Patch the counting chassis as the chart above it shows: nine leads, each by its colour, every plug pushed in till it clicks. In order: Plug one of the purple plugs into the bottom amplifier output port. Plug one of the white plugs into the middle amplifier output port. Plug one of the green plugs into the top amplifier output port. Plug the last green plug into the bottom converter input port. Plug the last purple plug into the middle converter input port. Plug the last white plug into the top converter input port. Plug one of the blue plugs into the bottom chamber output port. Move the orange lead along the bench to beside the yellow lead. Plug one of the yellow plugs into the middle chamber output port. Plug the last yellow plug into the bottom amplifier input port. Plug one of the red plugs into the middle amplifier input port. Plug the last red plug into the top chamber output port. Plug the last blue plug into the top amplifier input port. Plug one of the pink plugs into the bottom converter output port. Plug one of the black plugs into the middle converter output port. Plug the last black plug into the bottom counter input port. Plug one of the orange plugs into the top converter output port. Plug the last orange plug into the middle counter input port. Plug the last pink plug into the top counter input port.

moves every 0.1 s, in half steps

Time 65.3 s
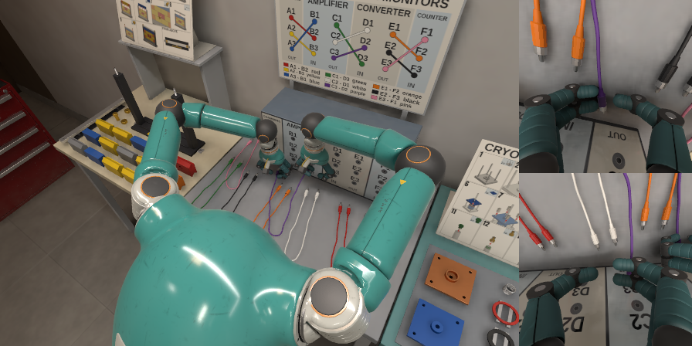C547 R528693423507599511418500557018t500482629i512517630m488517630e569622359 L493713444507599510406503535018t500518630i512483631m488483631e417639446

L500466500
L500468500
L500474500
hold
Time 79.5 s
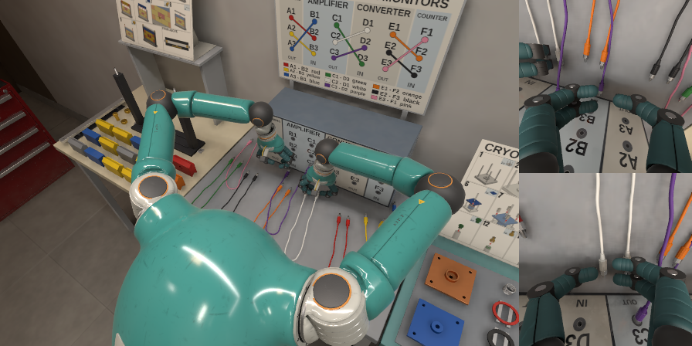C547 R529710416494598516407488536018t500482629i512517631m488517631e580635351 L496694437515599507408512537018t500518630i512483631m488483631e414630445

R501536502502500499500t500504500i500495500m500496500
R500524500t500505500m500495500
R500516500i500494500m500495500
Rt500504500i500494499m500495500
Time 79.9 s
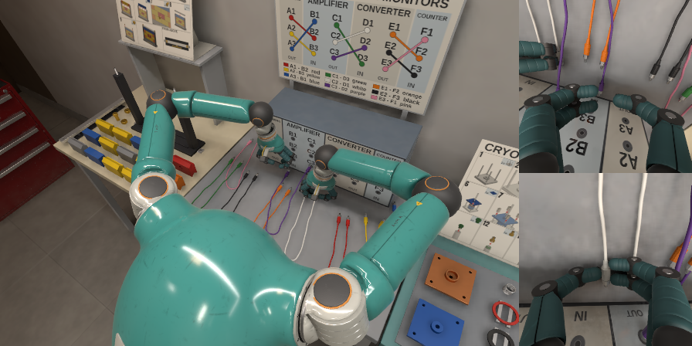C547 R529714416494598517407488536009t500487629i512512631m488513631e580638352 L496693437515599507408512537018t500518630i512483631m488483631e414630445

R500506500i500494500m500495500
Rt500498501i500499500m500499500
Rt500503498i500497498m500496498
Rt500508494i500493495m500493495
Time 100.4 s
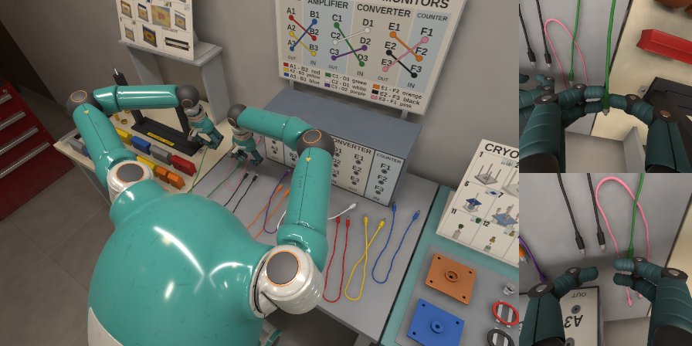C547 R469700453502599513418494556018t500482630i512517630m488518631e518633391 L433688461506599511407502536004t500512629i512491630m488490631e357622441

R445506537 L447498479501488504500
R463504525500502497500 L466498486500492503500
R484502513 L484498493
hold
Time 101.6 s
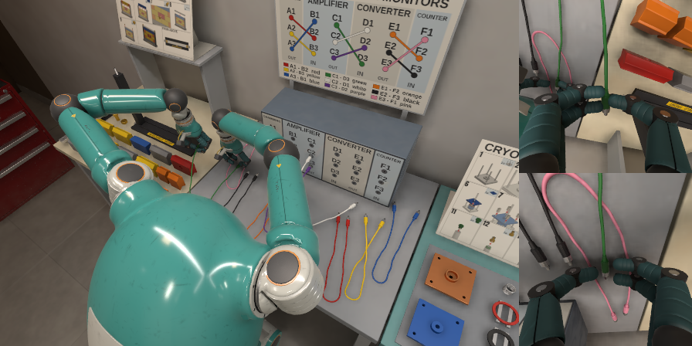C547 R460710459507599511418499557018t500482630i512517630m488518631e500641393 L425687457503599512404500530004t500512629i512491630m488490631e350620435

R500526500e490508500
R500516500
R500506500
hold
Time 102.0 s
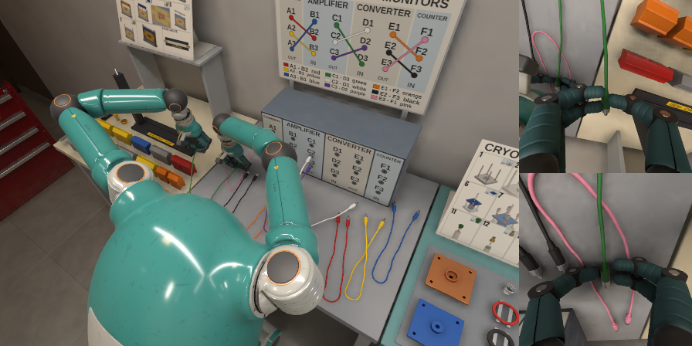C547 R460714459508599511418500557018t500482630i512517630m488518631e498642393 L425687457503599512404500530004t500512629i512491630m488490631e350620435

Rt500504500i500496500m500496500
R500504500t500505500i500495500m500495500
Rm500495500
Rt500504500i500496501m500495500
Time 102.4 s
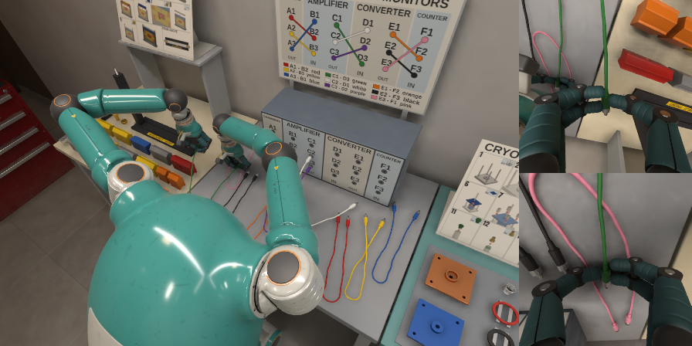C547 R460714459508599511418500557010t500486630i512513630m488513631e498643393 L425687457503599512404500530004t500512629i512491630m488490631e350620435

Rt500503500i500496501m500495500
Rt500503500i500496501m500495500
Rt500498499i500495500m500500499
Rt500503498i500498499m500497498
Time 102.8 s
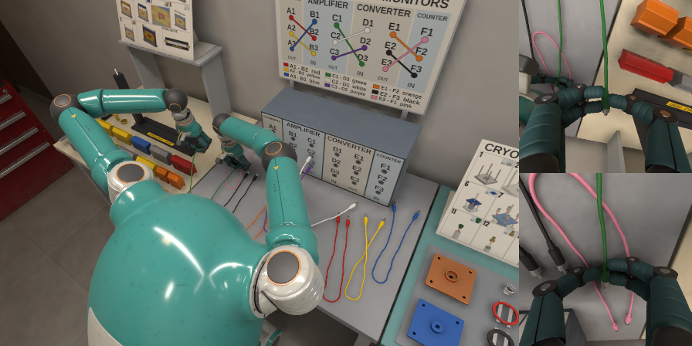C547 R460714459507599511418500557007t500486630i512509631m488511631e498642393 L425687457503599512404500530004t500512629i512491630m488490631e350620435

Rt500509495i500494497m500492496
Rt500514492i500491495m500488494
Rt500514491i500490494m500488493
hold
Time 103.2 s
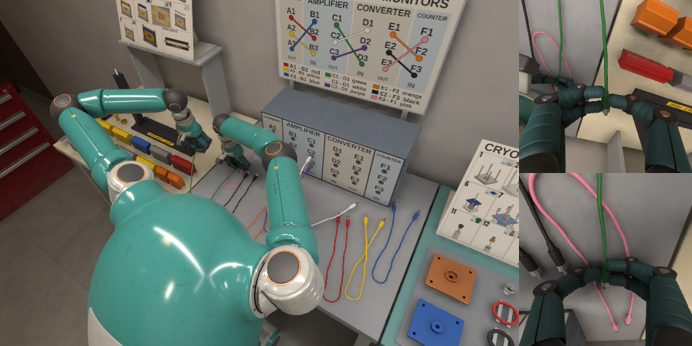C547 R460714459507599511418500557004t500489629i512509630m488510631e498643393 L425687457503599512404500530004t500512629i512491630m488490631e350620435

Rm500488493
Rt500513492
hold
R500496500
R500488500
R500472500
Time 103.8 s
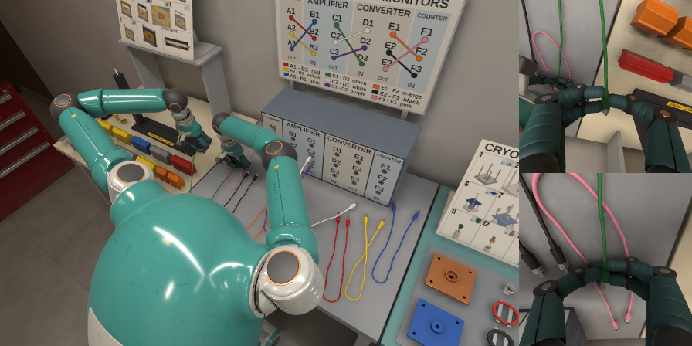C547 R460712458507599511418500557004t500489629i512509630m488510631e499642393 L425687457503599512404500530004t500512629i512491630m488490631e350620435

R500462500
R500466500
R500476500
R500488500
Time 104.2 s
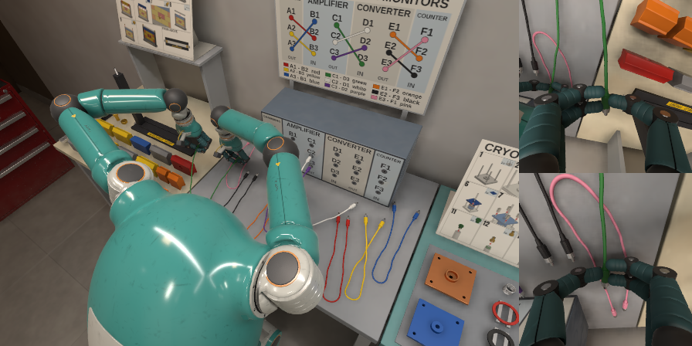C547 R460706458507599511418500557004t500489629i512509630m488510631e499638393 L425687457503599512404500530004t500512629i512491630m488490631e350620435

hold
R500498500
hold
hold
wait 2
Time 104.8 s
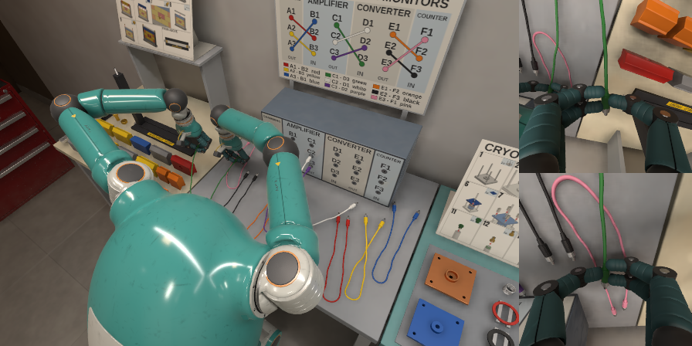C547 R460705458507599511418500557004t500489629i512509630m488510631e499638393 L425687457503599512404500530004t500512629i512491630m488490631e350620435

R503486500 L503490500
R506464498 L506476498
R511436494 L510458497
R517416492 L515444496
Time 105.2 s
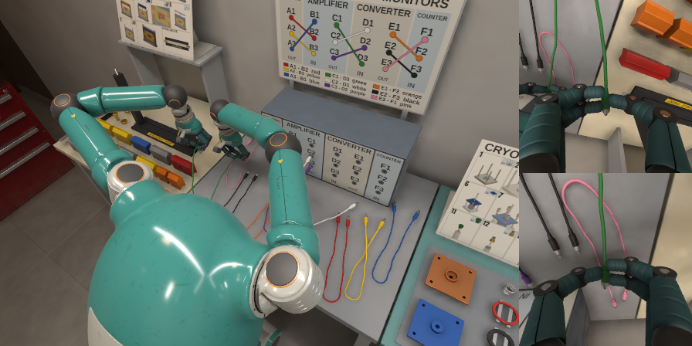C547 R461700458507599511418500557004t500489629i512509630m488510631e502634393 L425684457503599512404500530004t500512629i512491630m488490631e351620435

R518400493e518440493 L516434495500502500500
R519396492e514436491 L518432493498504501500
R518392491e510440487 L519428495
R518394491e507446487 L519430495501502502500
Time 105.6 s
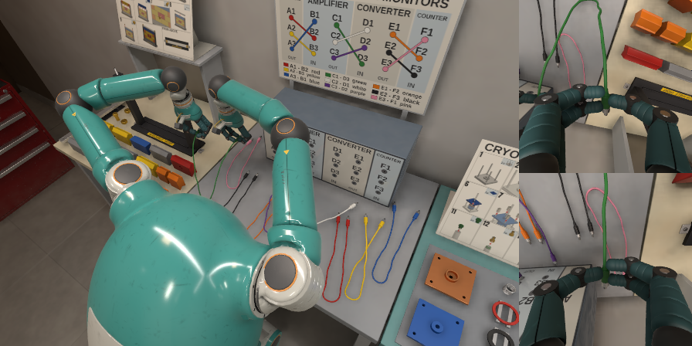C547 R465675456507599511418500557004t500489629i512509630m488510631e506620390 L430667456504599512405500531004t500512629i512491630m488490631e355618438

R519394492499498498500e500448484 L518430493501502502500
R521396491e498444481 L519430495500502500500
R531414485 L531442493500504500500
R545428479 L545454489500506500500
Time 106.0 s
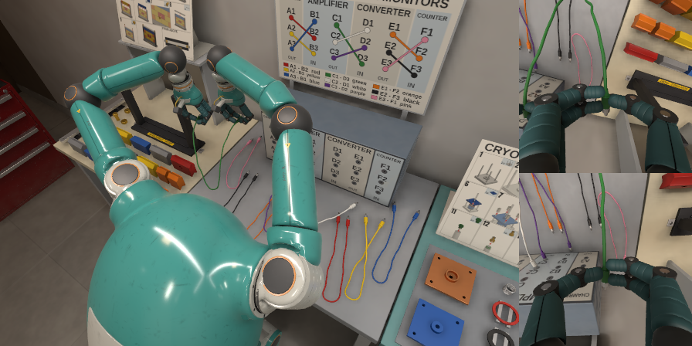C547 R469655454508599511417500556004t500489629i512509630m488510631e507609387 L434654455504599512405499533004t500512629i512491630m488490631e362616442

R567456469498498501500 L566472483498508501500
R583480459 L582486477498510501500
R593494453500498500500 L594496476500512500500
R598498449500498500500e604492454 L597500473500512500500e595490528
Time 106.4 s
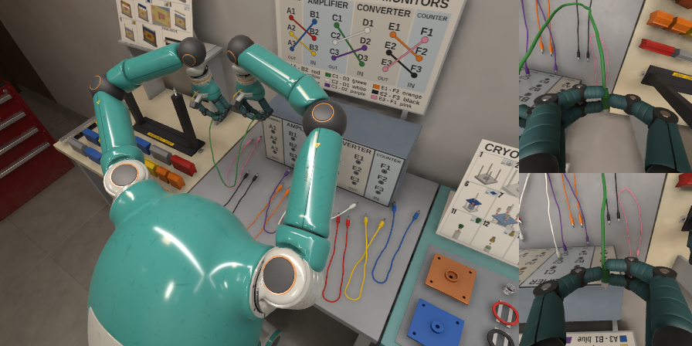C547 R487647445507599511417500555004t500489629i512509630m488510631e527606381 L452649450504599511408499540004t500512629i512491630m488490631e379615451

R596500450498498501500e596494450 L595502474500512500500e592488518
R598500449e591500444 L597500473502512499500
R597500452497498500500 L597500473502512499500
R599500451497496500500 L598502475499512498500
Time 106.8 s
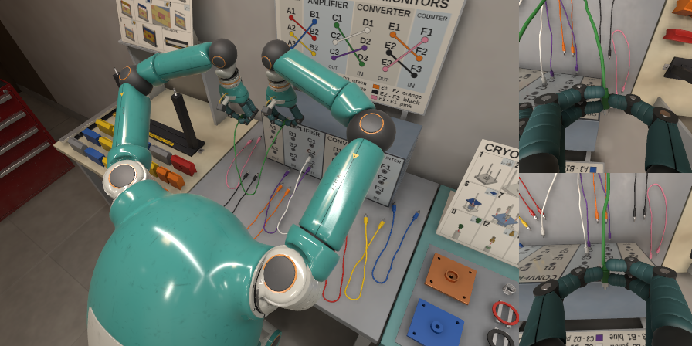C547 R505647435507599511416499554004t500489629i512509630m488510631e547605369 L470649445505599511412499547004t500512629i512491630m488490631e401613454

R596500450 L595500474499512498500
R593504453500498500500e562508437 L592502474500512500500
R580520459e553512442 L580512479500510500500
R565540466 L564522484500508497500
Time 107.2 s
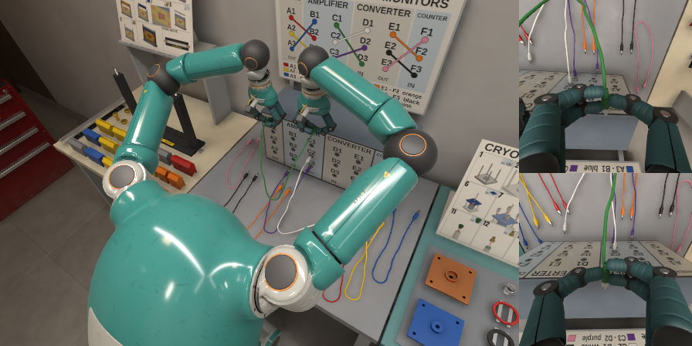C547 R528649423506599511415500553004t500489629i512509630m488510631e561608355 L493650439505599510417499556004t500512629i512491630m488490631e421613452

R542568479 L541536490500506497500
R526592487497498500500 L525550493
R515602493 L516556497500502500500
R511604494500500500500e520542489 L513558497e507522505
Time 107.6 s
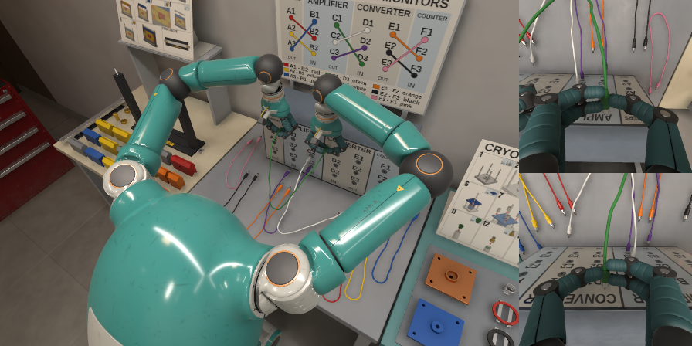C547 R535667420506599510414500552003t500489629i512509630m488510631e568618350 L500660438506599510419499558004t500512629i512491630m488490631e427618452

R511608494e517540492 L510560497
R511606494 L510556497
R511602494 L510556497500502500500
R509594492 L510550497
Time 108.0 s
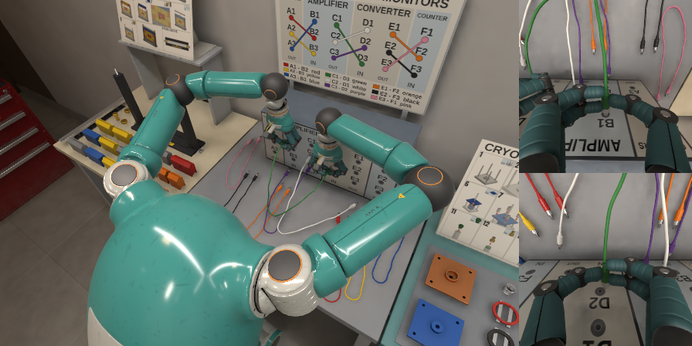C547 R537690419507599510415500552003t500489629i512509630m488510631e571627349 L502672437506599510419499559004t500512629i512491630m488490631e428623453

R506572495 L506540498
R503546497 L504524499500502497500
R502520499 L503512500
L500504500500500500500
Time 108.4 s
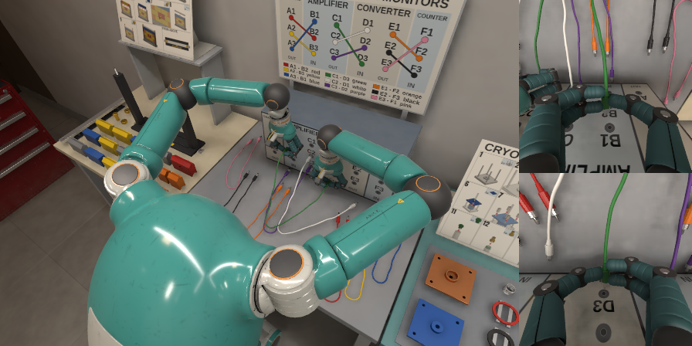C547 R538702418507599510414500552003t500489629i512509630m488510631e572633349 L503679437507599510420500560004t500512629i512491630m488490631e429627454

R500500500
R500500500 L500498500
hold
hold
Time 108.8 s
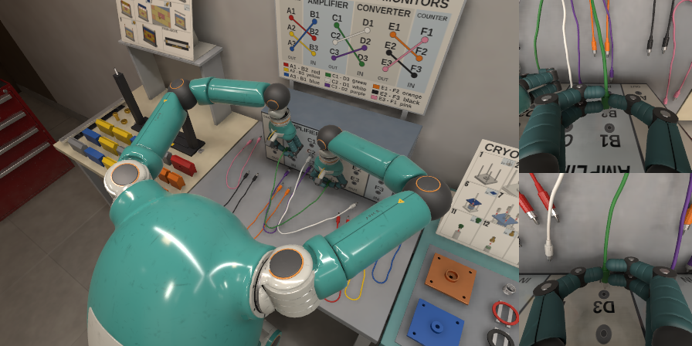C547 R538702418507599510414500552003t500489629i512509630m488510631e572633349 L503679437507599510420500559004t500512629i512491630m488490631e429627453

hold
R503500503
R505500506
R508500507503502500500
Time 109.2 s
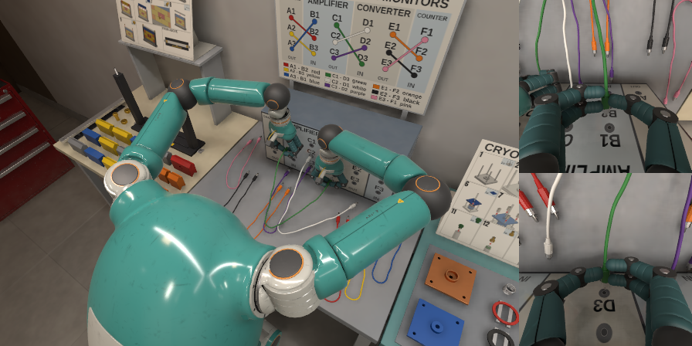C547 R539702419507599510415500552003t500489629i512509630m488510631e572633349 L503679437507599510420500559004t500512629i512491630m488490631e429627453

R510500510
R510500512502502499500
R507500512
R507500512e497494505
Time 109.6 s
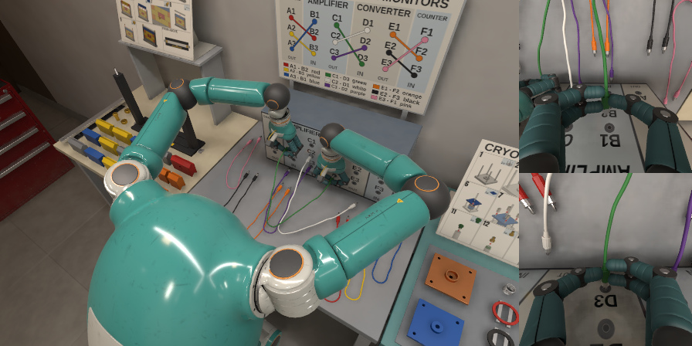C547 R541702421507599511415500553004t500489629i512509630m488510631e572634349 L503679437507599510420500559004t500512629i512491630m488491631e429627454

R510500512
R513498516
R512498518
R512498518
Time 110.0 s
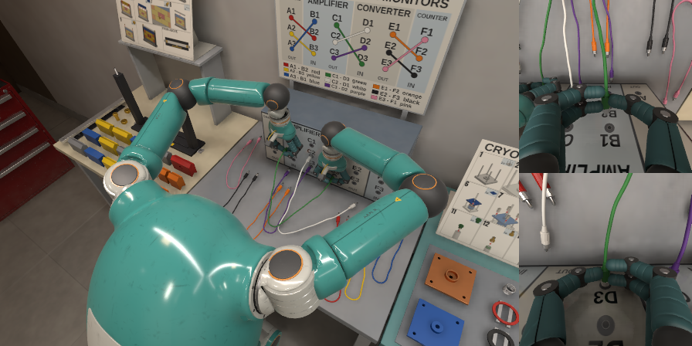C547 R542702422507599511415500553004t500489629i512509629m488510631e571633350 L503678436507599510420500559004t500512629i512491630m488490631e429627453

R513500516
hold
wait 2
R509500511t500512493i500491496m500489494
R508500509t500505496i500498498m500496497
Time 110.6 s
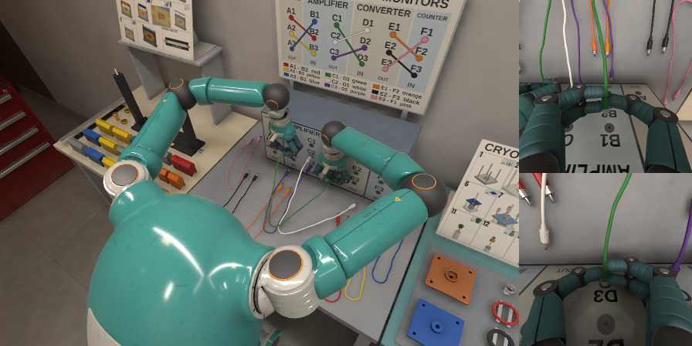C547 R542702423507599511415500553004t500489629i512509629m488510631e571634351 L503678436507599510420500559004t500512629i512491630m488490631e429627453

R506500508t500497499i500505500m500503499
R504500505t500494501i500507501m500506500
R500500500t500494501i500507501m500506500
R496498495t500495501i500506501m500506500
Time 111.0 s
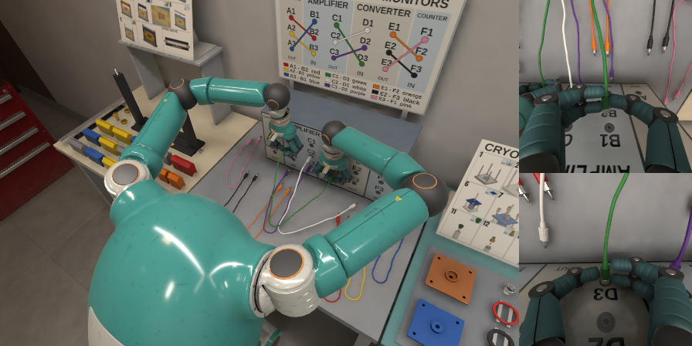C547 R543702423507599512415500553013t500484629i512514630m488514630e571633351 L503679437507599510420500559004t500512629i512491630m488490631e429627454

R495488491m500503500
R496478485t500499500i500501500 L504500499
R504470473500502500500 L518500493
R517468463 L534500488
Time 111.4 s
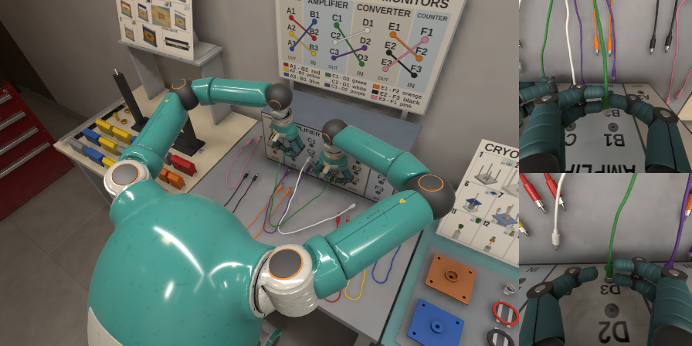C547 R542698420507599511416500554019t500482629i512518631m488517630e573631348 L505679436507599510420500559004t500512629i512491630m488490631e431627453

R529474453500504500500 L552500481
R537484447498506501500 L559500478
R533492455 L550500480
R522496470498502501500e509488467 L536500487
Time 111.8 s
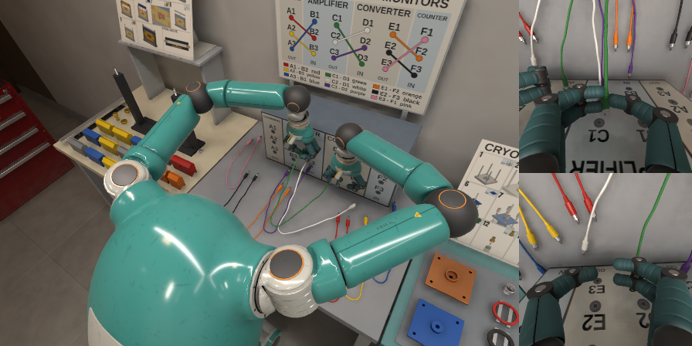C547 R550693409507599511417500556019t500482629i512517630m488517630e577629336 L517679432506599510420499559004t500512629i512491630m488490631e442627448

R509498485 L516500495
R502500496 L504500499
L501500502499500498500
hold
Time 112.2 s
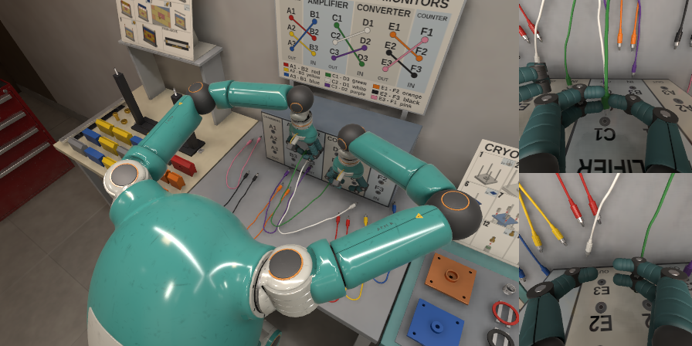C547 R550693407507599511418500557019t500482629i512517630m488517630e577627334 L519679432507599510420500559004t500512629i512491630m488490631e444628447

hold
L501500502
L504500505
L506498508500498500500
L510498510e506492495
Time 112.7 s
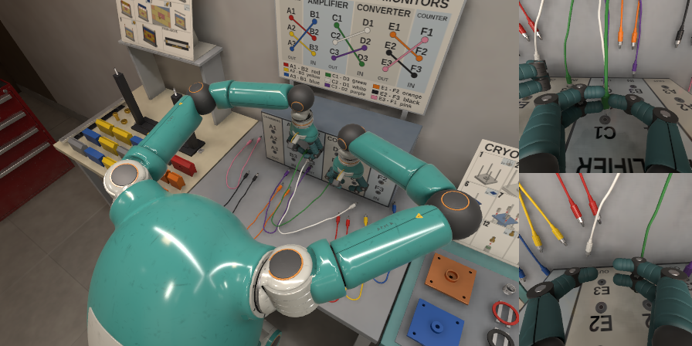C547 R550693407507599510418500557019t500482629i512517630m488517630e577627334 L519679432507599509419500559004t500512629i512491630m488490631e444628447

L512498511
L509500511
L507500512
L509500514t500487491i500510494
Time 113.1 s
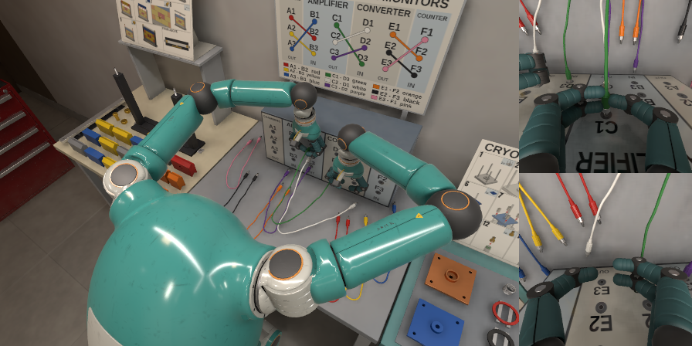C547 R550693407507599511418500557019t500482629i512517630m488517630e577627334 L521678435507599509419500559004t500512629i512491630m488491631e445627446

L510500515
L511500520
L511500520
L511500517
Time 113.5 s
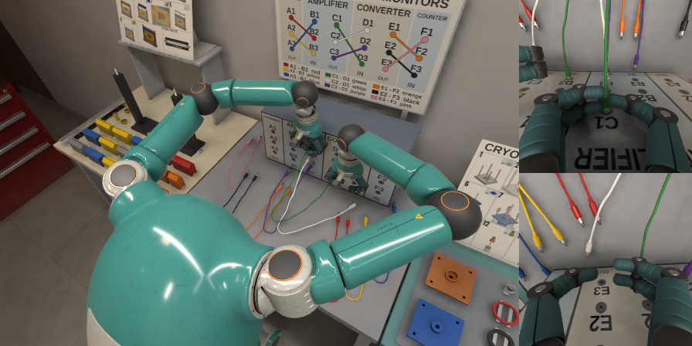C547 R550693407507599511418500557019t500482629i512517630m488517630e577627334 L522678436507599509419500559003t500512629i512491630m488491631e446627445

hold
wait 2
L507500512t500488493i500509495m500510494
L506500511t500495497i500503498m500504497
L503500507t500502500i500495500m500496499
